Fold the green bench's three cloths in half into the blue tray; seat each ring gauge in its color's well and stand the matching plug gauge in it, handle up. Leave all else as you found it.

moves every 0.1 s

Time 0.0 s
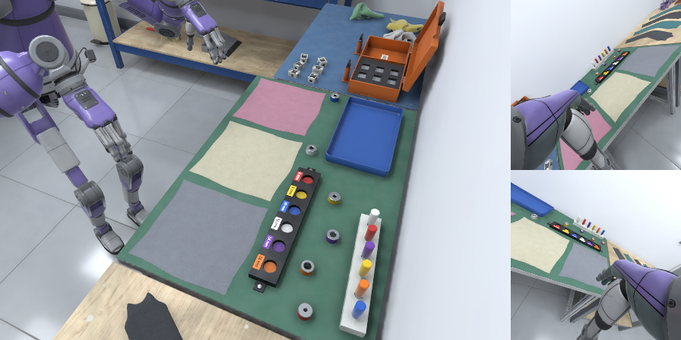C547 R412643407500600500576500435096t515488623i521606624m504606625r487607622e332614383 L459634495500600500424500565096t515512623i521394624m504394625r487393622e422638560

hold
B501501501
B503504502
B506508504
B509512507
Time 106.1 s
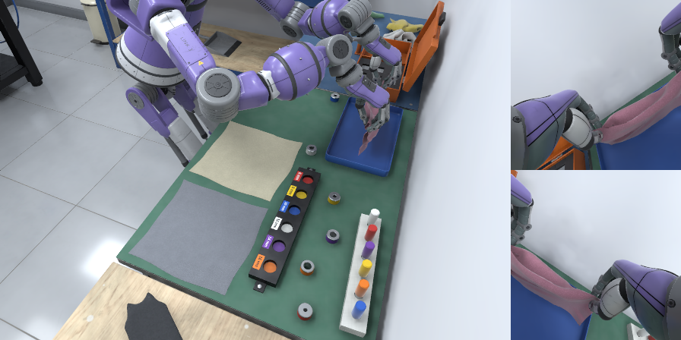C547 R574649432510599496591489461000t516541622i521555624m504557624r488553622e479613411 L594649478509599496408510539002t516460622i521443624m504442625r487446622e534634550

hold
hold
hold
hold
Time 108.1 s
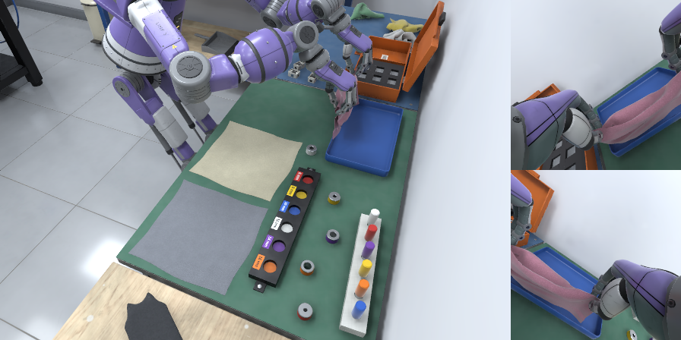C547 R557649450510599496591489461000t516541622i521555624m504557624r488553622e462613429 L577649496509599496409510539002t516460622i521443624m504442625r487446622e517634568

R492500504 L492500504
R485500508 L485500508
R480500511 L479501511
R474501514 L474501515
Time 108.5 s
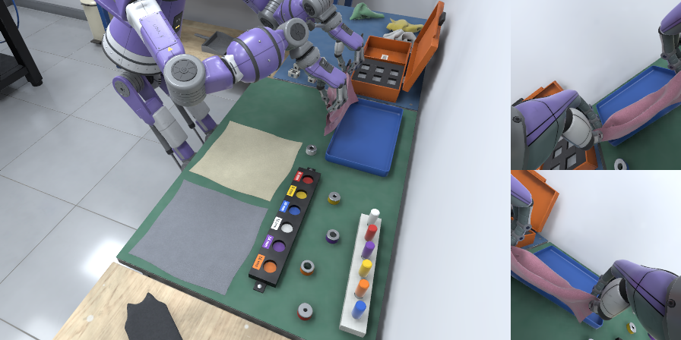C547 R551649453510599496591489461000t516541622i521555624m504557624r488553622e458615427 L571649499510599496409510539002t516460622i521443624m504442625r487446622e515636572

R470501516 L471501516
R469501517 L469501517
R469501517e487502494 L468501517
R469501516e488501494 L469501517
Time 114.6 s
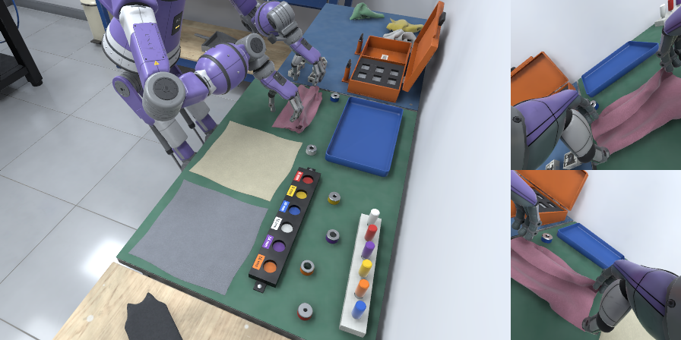C547 R521669470501600499592499461055t515512624i521582626m504581625r487582622e443625426 L542669515501600499408501539055t515488624i521418625m504418625r487417622e498649592

R493499503500500500500 L495500502
R496500502 L497500502
hold
hold
hold
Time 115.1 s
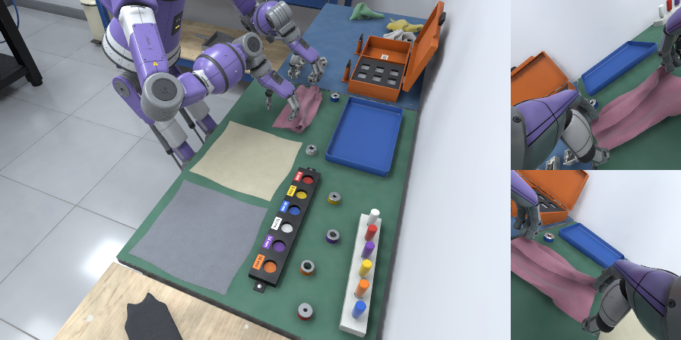C547 R519669471501600499592498461056t515511624i521582626m504582625r487583622e442625426 L540669515501600499408501539057t515489624i521417625m504417625r487417622e497649593

R502504499t500501500i500499500m500499500r500499500 L500503501t500497500i500501500r500502500
R503507499t500502500i500498500m500498500r500498500 L498507502t501492500i500504500m500502500r500504500
R503509499t500505500m500499500 L497509502t500497500m500504500r500504500
R503509500t500502500i500498500m500498500r500498500 L498509502500500499500t500496500m500502500r500505500
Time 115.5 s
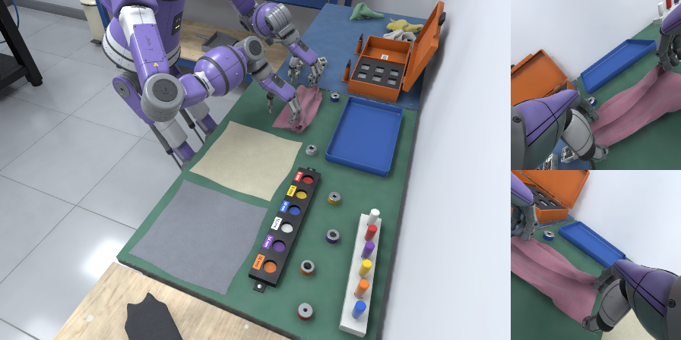C547 R520672470501600500592499461052t515514624i521581626m504581625r488581622e442626426 L539672516501600499408501539049t515484624i521421625m504420625r487420622e496650594

R503509499500500501500t500503500i500498500r500498500 L498509503t500499500i500502500m500501500r500502500
R503509499t500507499i500495499m500497499r500497500 L498509503t500497500i500505500m500505500r500504500
R504509499t500501500i500499500m500499500 L497509503r500503500
R503509499t500504500i500497500m500498500 L497509503m500505500
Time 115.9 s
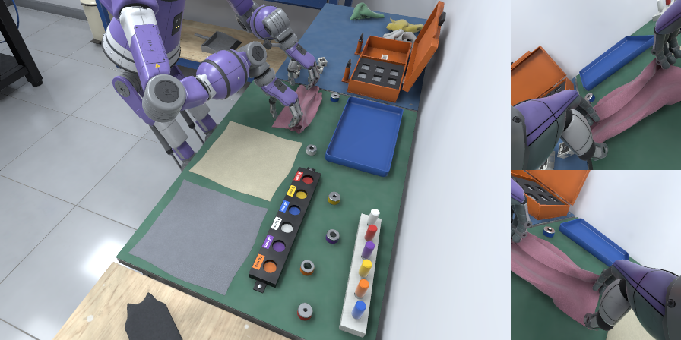C547 R521675470500600500592500461045t515518624i521577625m504579625r488579622e443627427 L539675517502600500408502539042t515482624i521425625m504424625r487424622e493650596

R502507499t500498500i500501500e501499500 L498507501t500497500i500502500m499500500
R501505500501500500500t500498500m500499500 L500505500t500499500i500501500m500501500
R500504500i500501500 L500505500t500498500i500502500m500501500
R499505500 L500505500t500501500i500499500
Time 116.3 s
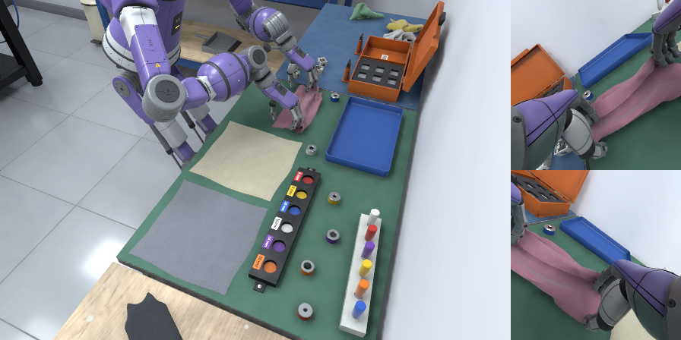C547 R521678470500600500592500461046t515516624i521578625m504578625r488578622e443627427 L538678518502600500408502539038t515480624i521427625m504426625r487425622e492651597

R500505500 L500505500i500499500
R500505500 L500505500
R500505500 L500506500m500498501
R500504500 L500504500
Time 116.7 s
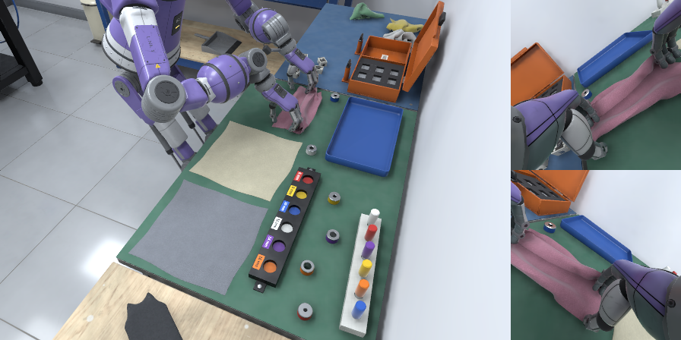C547 R521680470500600500592500461046t515516624i521577625m504577625r488578622e442628428 L538679517502600500408502539039t515481624i521426625m504427625r487425622e492651597

R500503500 L500503500m500498501
hold
R500502500500500501500
hold
Rt500502500i500498500m500499500r500498500 Lt500498500i500502500m500500501r500502500
R501502500t500504500r500494500 Lt500496500m500501500r500506500
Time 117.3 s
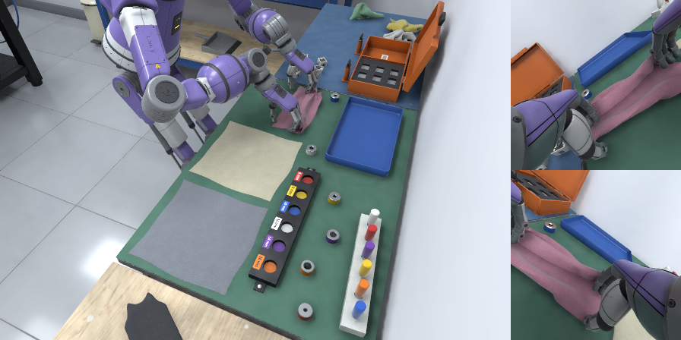C547 R521680470501600500592499461046t515516624i521577625m504577625r488578622e442628428 L538680517502600499408502539039t515481624i521426625m504427625r487425622e491651597

Rt501509499i500496500m500498500 L501502500t500492499i500504499m500502500r500506500
R501502499t501512498i499494499m500497500 L502503500t500489498i500505499m500503499r500505500
R502502499t501510498i500493499m500497500r500497500 L502503499t500493499i500503500m500502500
Rt500507499i500493499m500497500r500497500 L502502499t500494499i500504500m500503500r500502500
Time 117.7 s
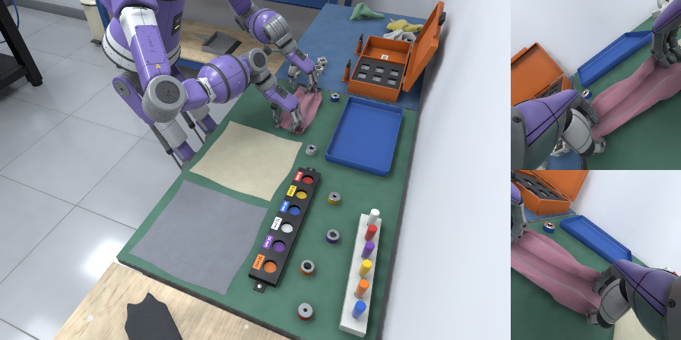C547 R522680470501600500592499461031t516527623i521573625m504574624r488572622e443628428 L539680517502600499408502539026t515472623i521431625m504430624r487432622e492651597

R501502500t500505500i500495500m500497500r500497500 Lt500495499i500504499m500503500r500502500
R501502500i500496500m500497500r500497500 L501502500t500494499i500504499m500503500r500503500
R501502499t500503500i500495500m500496500r500497500 L501502500i500504499
R501502499t500503499m500496500r500496500 L501502500t500497500m500503500r500502500
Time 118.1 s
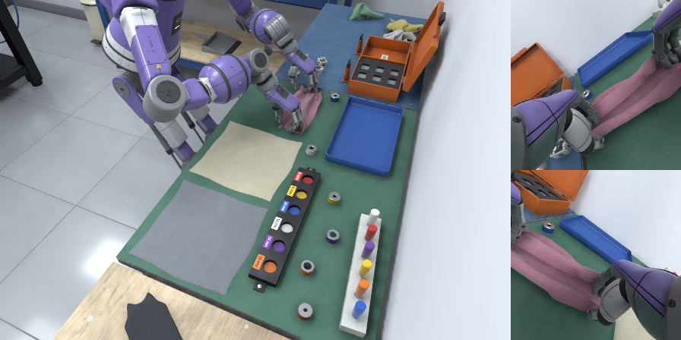C547 R523680469501600500592499461022t516532623i521568625m504571624r488568622e443628428 L540680517502600499408502539017t515466622i521435624m504433624r487435622e492651597

R501502499t500504499i500495499m500496500 L501501500i500503500r500502500
R501502500m500497500r500497500 L501501500t500498500m500502501r500502500
R501502500500500500500i500496499m500497500 L501502499t500498499i500503500m500503500r500502500
R501502500t500502500r500498500 L501502499t500497499r500502500
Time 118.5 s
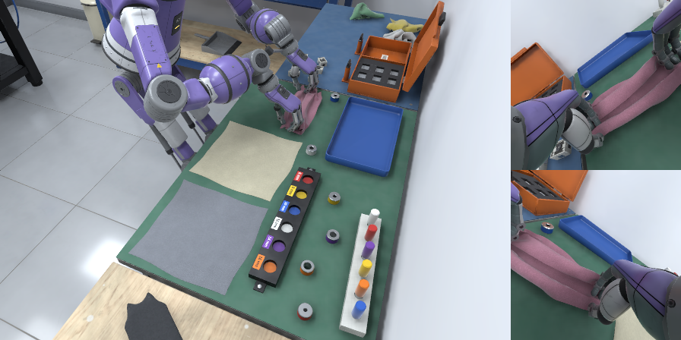C547 R524680469501600500592499461015t516536622i521564624m504567624r488564622e444628428 L540680517502600499408502539012t516464622i521438624m504435624r487437622e492651596

R501502500i500497500m500498500r500498500 Li500502500m500502500r500502500
R501502500t500502500m500498500 L501501500r500502500
R501501500t500502500i500498500m500498500r500498500 Lt500498500i500502500m500502501
R501501500t500502500i500498500m500498500r500498500 L501502499r500501500
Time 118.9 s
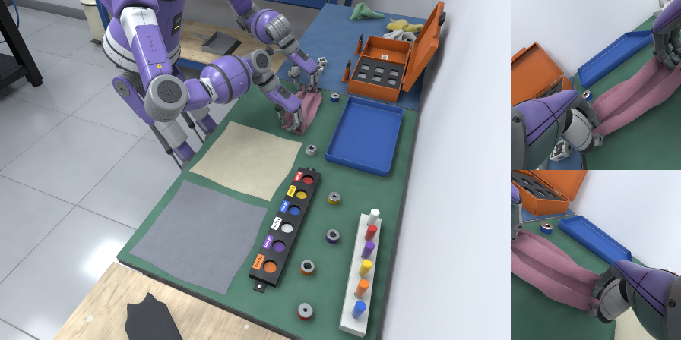C547 R524680469501600500592499461010t516538622i521562624m504565624r488562622e444628428 L541680517502600499408502539009t516462621i521440624m504437624r487440622e493651596

R501502499t500502500i500498500m500498500 L502502499t500497500i500502500m500502500r500502500
R502502499t500502500i500497500r500498500 Lm500502500
Rt500502500m500498501 L501502500t500498500i500502500r500502500
R501501500t500502500i500498500r500498500 L501501499t500498500m500502501r500502500
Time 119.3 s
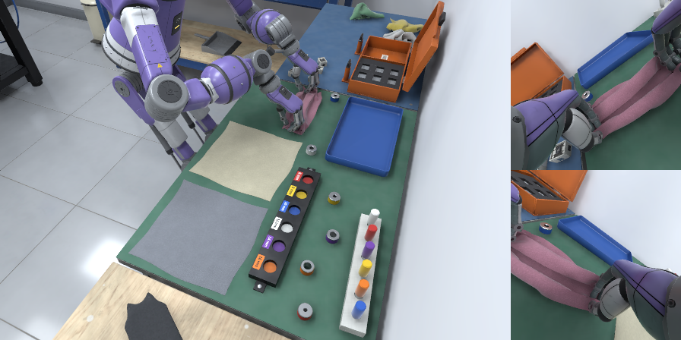C547 R525680468501600500592499461006t517540622i521559624m504562624r488560622e444628429 L541680516502600499408502539004t516460622i521442624m504440624r487442622e493651596

R502501499t499503499m500498500r500498500 L502501499i500502500
R502502499i500497500m500498500r500498500 Lt500497499m500502500r500502500
Rt500503499m500498500r500498500 L501502500i500502499m500502500r500502500
R501501500 L501502500t500496499i500502499
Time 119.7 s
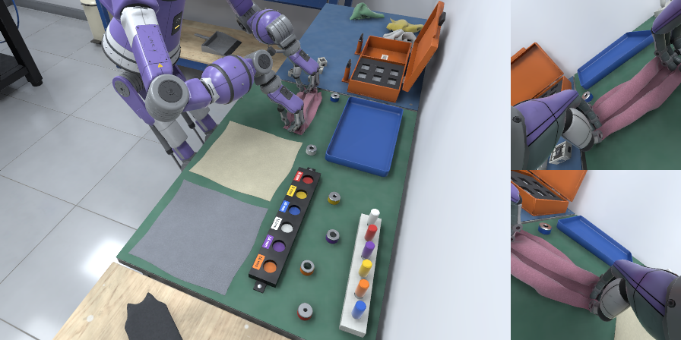C547 R526680468501600500592499461002t516540622i521556624m504559624r488557622e444628429 L542680516502600499408502539001t516459622i521444623m504442624r487444622e493651595

Rt500504499m500499500r500498500
Ri500498499m500499500
Lr500501500
Rm500499500 Li499502500
hold
Lm500501500
Li500503499
hold
R500501500 L500501500
R500499500500500500500 L500499500
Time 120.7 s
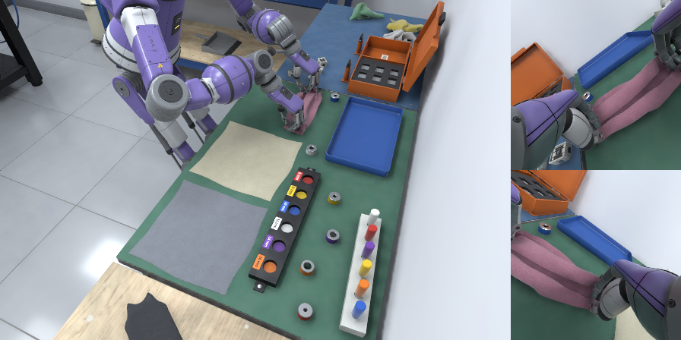C547 R526680468501600500592499461001t516541622i521556624m504559624r488556622e445628429 L542680516502600499408502539000t515459622i521444624m504443624r487446622e493650595

R500497500 L501497500
R500494500 L501494500t501496499m500501500r500501500
R500492500499500499500t500504499 L501492499
R500491500 L501491499
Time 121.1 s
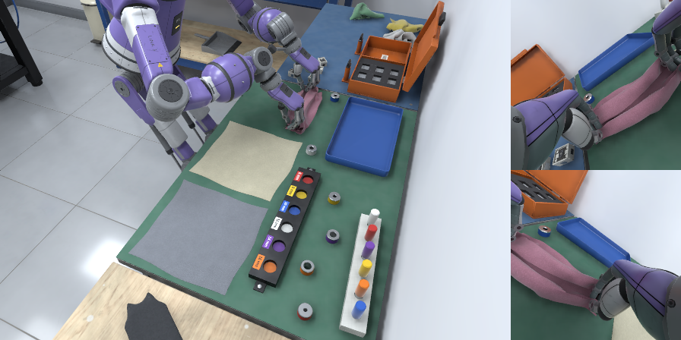C547 R526677468502600499592498461001t516541622i521557624m504558624r488556622e445628428 L542677516502600500408502539000t516458622i521444624m504444624r487446622e494650595

R500491500m500499500 L501491499t500496499i500503499m500501500
R500491500r500499500 L501491499500500499500
R500490500500500499500t500504499i500497499 L501490499t501496499
R500490500 L501490500i500504499m500501500r500501500e506497500
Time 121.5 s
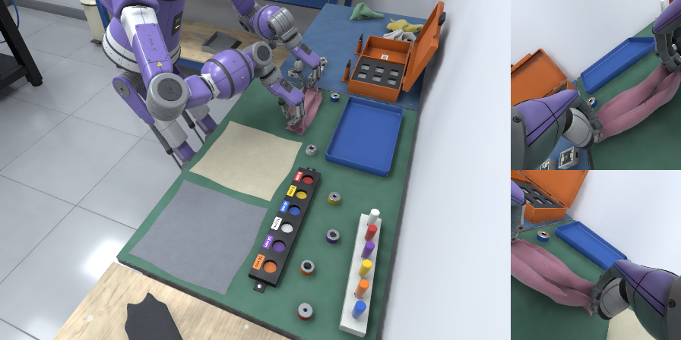C547 R526673468503600499592497461000t516542622i521557624m504558624r488555622e445626428 L543673515503600499408503539000t515458622i521444624m504444624r487446622e495650594

R500490500m500499500 L501490500499500500500e506497500
R501489500499500499500i499496500 L502489499499500499500t501495499e505497499
R501487500499500498500r500499500 L502487499t501495498m500501500
R501485500499500498500t500505499i499495499m500499500e503493496 L502485498499500498500i499505499r500501500
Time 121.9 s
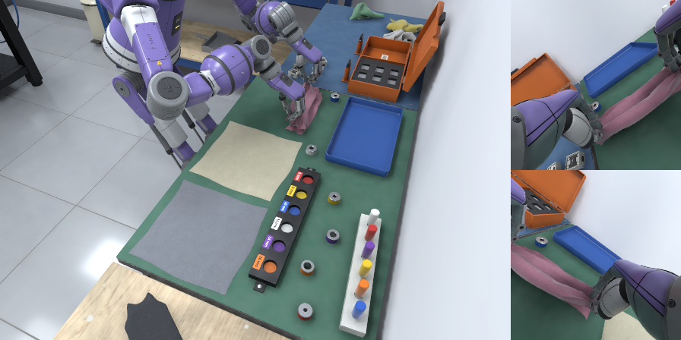C547 R526668468505600498592495461000t516542622i521557625m504557624r488554622e446625427 L544668515504600498408504539000t515458622i521444624m504445624r487447622e498648593

R501484500499500498500i500495498r500498500 L503484498499500498500t501495498m500502500
R501483500499500498500i500495498m500498500 L503483499499500497500
R501482499499500498500t501506498i500494498 L503482499t501494498
R502482499499500498500r500499500 L503483499499500498500i500505498
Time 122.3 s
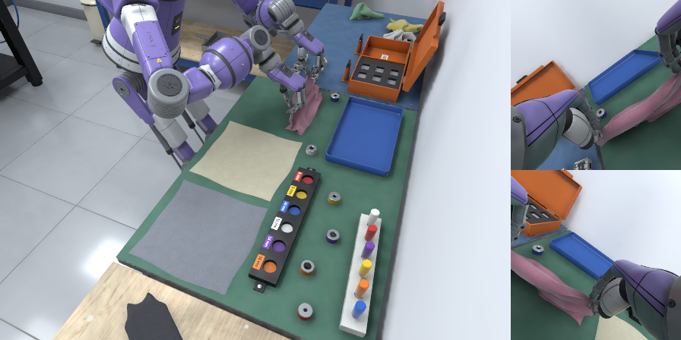C547 R527661468508600496592491461000t516542623i521557625m504555624r488553622e447623426 L545661514507600497408508539000t515459623i521445625m504446625r487448622e500648592

R502483499499500497500m500498499 L504483498499500497500r500501500
R502483500499500497500t500506498 L504482498499500497500
R501482499499500497500 L503482499499500498500
R501482499499500498500 L503482499499500498500
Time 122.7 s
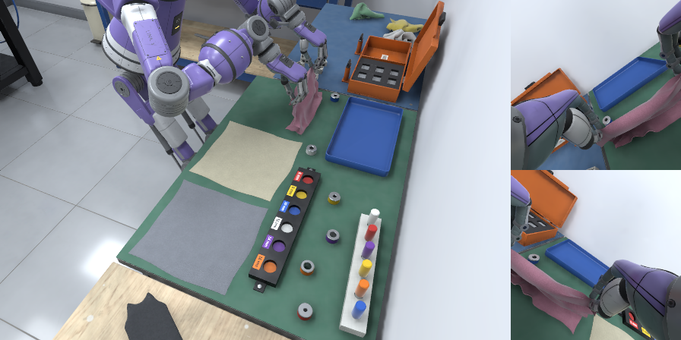C547 R527653468512599495591487461000t516542623i521557625m504555624r488552622e448621425 L547653514511599495409512539000t515458623i521445625m504446625r487449622e503646590

R501483499499500498500 L503482498499500497500
R502482500499500497500e504491498 L504482498499500497500
R503481499498500497500 L505481498499500497500
R504481498498500497500 L504482498498500496500
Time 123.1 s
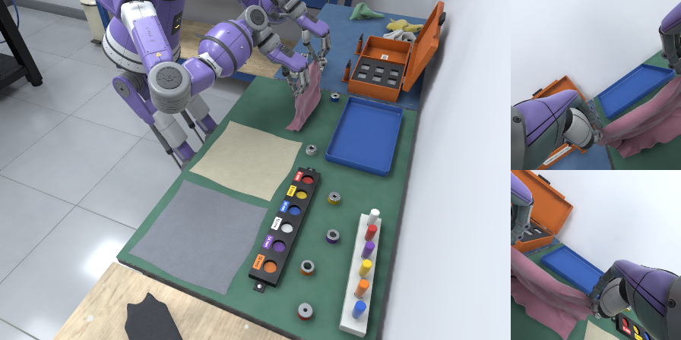C547 R529646467516598493591483462000t516542623i521557625m504555624r488552622e449617424 L548646513516599494409517539000t515458623i521445625m504446625r487449622e506644588

R505481498499500496500 L504481498498500496500
R505481498499500496500 L505480498498500496500
R505481498498500496500 L505481498499500496500
R505480498498500496500 L505481498499500496500e510492497
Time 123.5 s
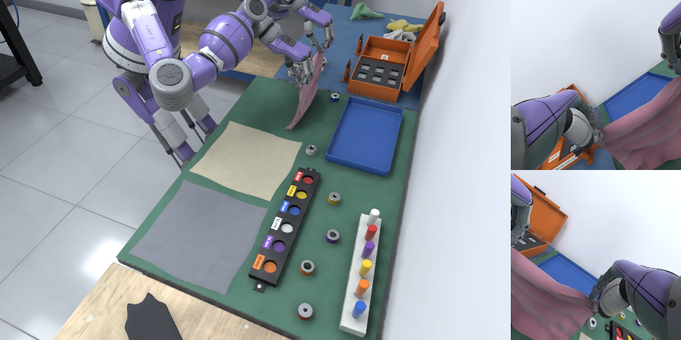C547 R531637466522597491589477462000t516542623i521557625m504555624r488552622e451615424 L550637512522597491411523538000t515458623i521445625m504446625r487449622e509642586

R505480498498500496500 L505481498498500496500
R505480498498500496500 L505480498498500496500
R505481498498500496500 L505480498498500496500
R505481498498500496500 L505480498498500496500
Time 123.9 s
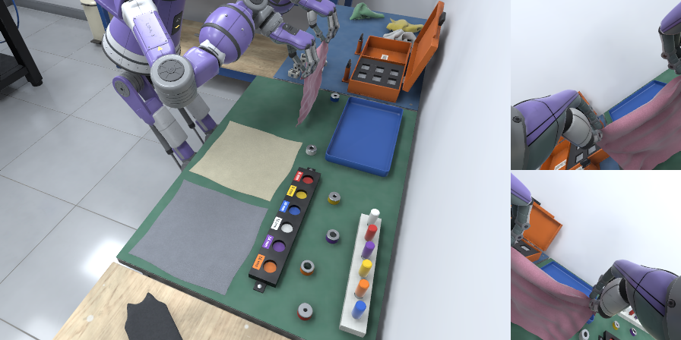C547 R533629465527596488588470463000t516542623i521557625m504555624r488552622e453613423 L553629511527596488412530537000t515458623i521445625m504446625r487449622e512639584

R504482498499500496500e504491498 L504483498499500496500
R503485499499500497500 L503485498499500497500
R502490499499500498500 L503489499499500498500
R502494500 L502493499
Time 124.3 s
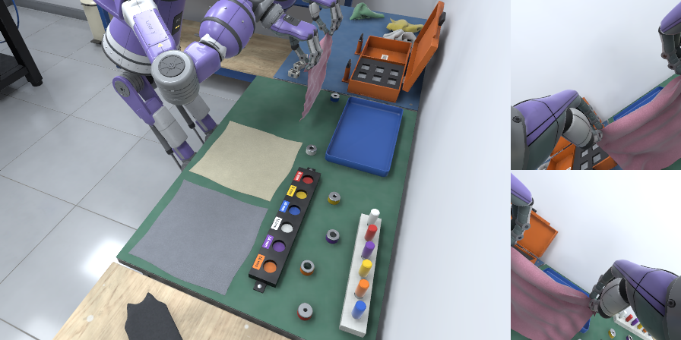C547 R535623465531594487587466463000t516542623i521557625m504555624r488552622e454610423 L554623510531594487413533537000t515458623i521445625m504446625r487449622e515637582

R501497500500500499500
L500499500
hold
hold
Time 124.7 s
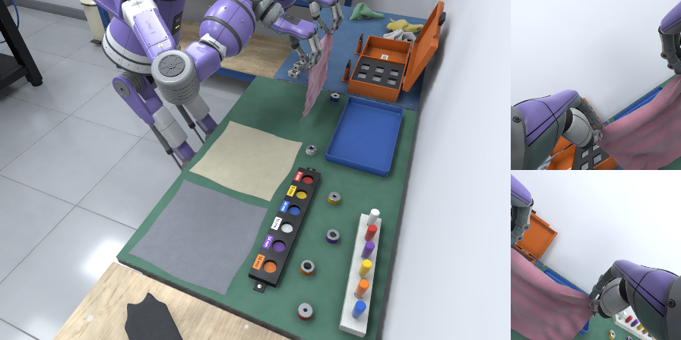C547 R535623465532594487586466463000t516542623i521557625m504555624r488552622e454610423 L554623510531594487413533537000t515458623i521445625m504446625r487449622e515636581

hold
hold
hold
hold
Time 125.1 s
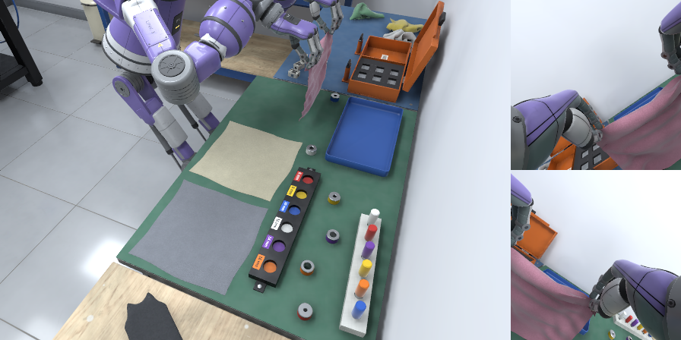C547 R535623465532594487586466463000t516542623i521557625m504555624r488552622e454610423 L554623510531594487413534537000t515458623i521445625m504446625r487449622e515636581

hold
hold
B502499500
B511494500
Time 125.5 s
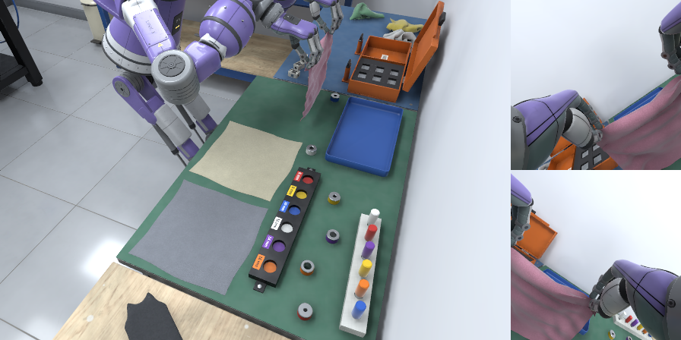C547 R535623464532594487586466463000t516542623i521557625m504555624r488552622e454610422 L555623510531594487413534537000t515458623i521445625m504446625r487449622e515636581

B524485500
L502502497500500500500 B536478500
L503502495 B541475500
B537478500
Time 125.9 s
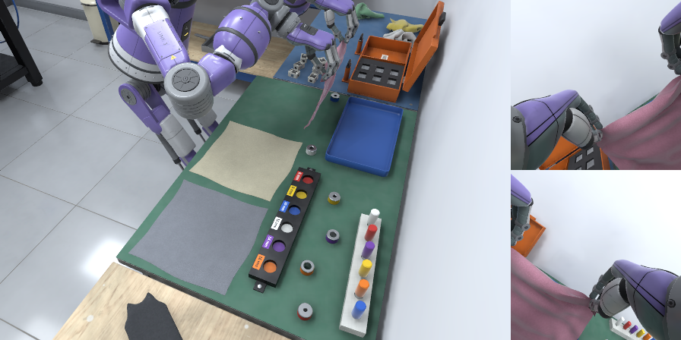C547 R544623452531594487586466463000t516542623i521557625m504555624r488552622e463610410 L564623497531594487413534537000t515458623i521445625m504446625r487449622e524637569

B526485500
B511494500
hold
hold
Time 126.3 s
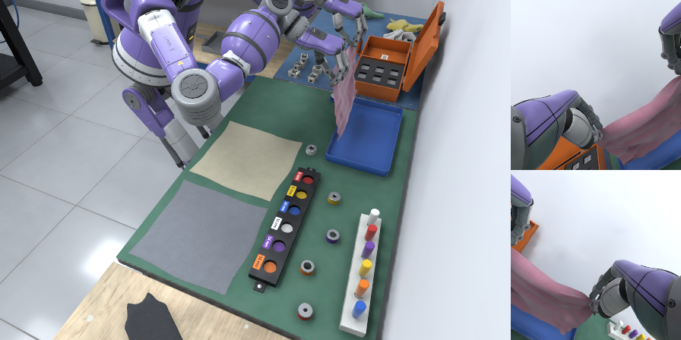C547 R548623446532594487586466463000t516542623i521557625m504555624r488552622e468610404 L568623492531594487413534537000t515458623i521445625m504446625r487449622e529637563

hold
hold
hold
hold
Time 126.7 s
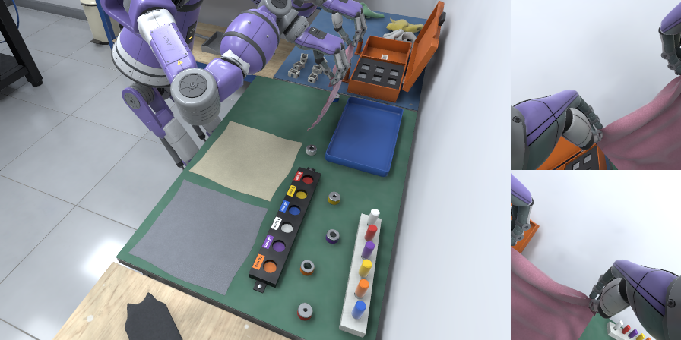C547 R548623446532594487586466463000t516542623i521557625m504555624r488552622e468610404 L568623492531594487413534537000t515458623i521445625m504446625r487449622e528637563

hold
R501500499 L501500499
R503500498500500501500 L503501498
R506500496 L505501497501500501500
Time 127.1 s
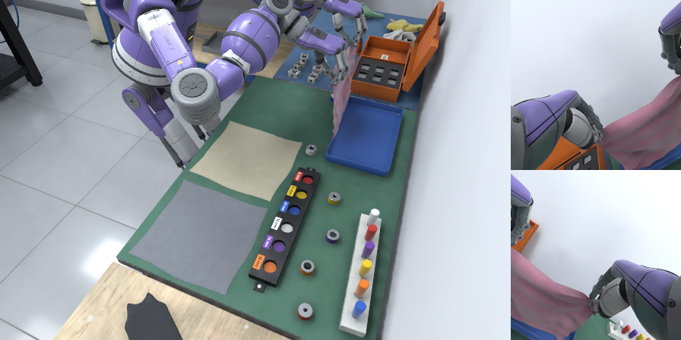C547 R549623446531594487587467463000t516542623i521557625m504555624r488552622e468609404 L569623491531594487413534537000t515458623i521445625m504446625r487449622e529636563

R508500495501500502500 L507502496501500502500
R510500493501500502500 L509502494501500503500
R511500492501500502500 L510503493
R512501492501500503500 L511503493501500502500
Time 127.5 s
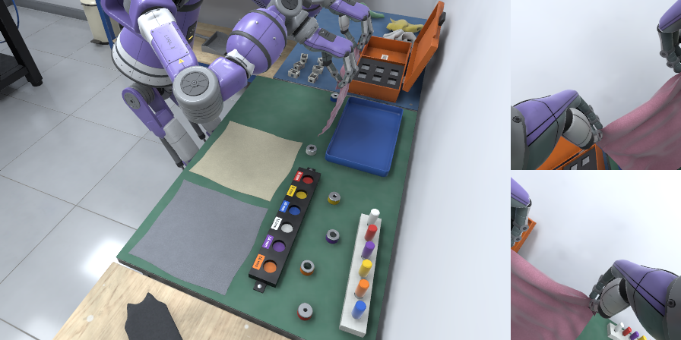C547 R553623443528595488588470463000t516542623i521557625m504555624r488552622e469609405 L572624489528595489412530537000t515458623i521445625m504446625r487449622e530635560

R512501492502500503500 L511503493501500502500
R511501493 L510502494501500503500
R509501494501500502500 L509503495
R507502496 L507504496500500502500
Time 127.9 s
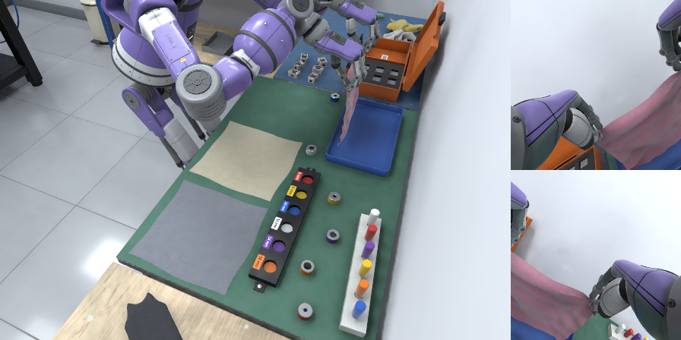C547 R557624440524597490589474462000t516542623i521557625m504555624r488552622e471608405 L576625487524596490411526538000t515458623i521445625m504446625r487449622e531634558

R505504497500500501500 L504505497
R503505498500500501500 L502505499
R501505499 L501505499501500500500
R500505500 L501505500501500501500
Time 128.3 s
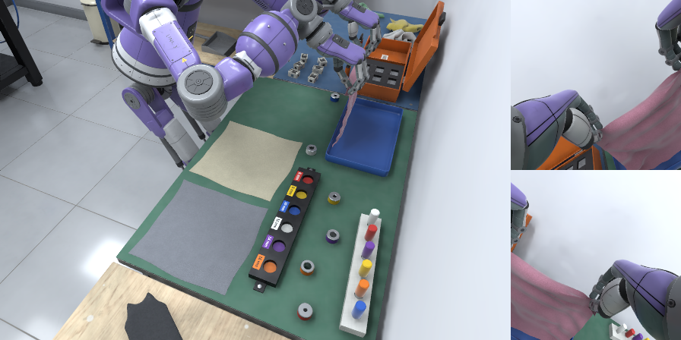C547 R558626439523597490589475462000t516542623i521557625m504555624r488552622e471608406 L577628486523597490411525538000t515458623i521445625m504446625r487449622e531634557

R500505500 L500504500
R501503500501500501500 L500503500
R500502500 L500502500
hold
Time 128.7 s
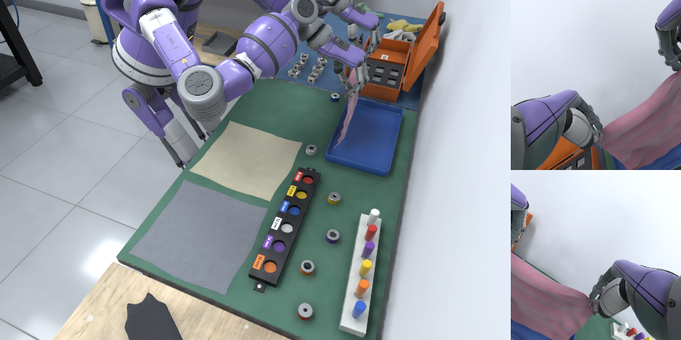C547 R559627440522597491589476462000t516542623i521557625m504555624r488552622e471609406 L577629486523597490411525538000t515458623i521445625m504446625r487449622e530635557

hold
R500500499
hold
hold
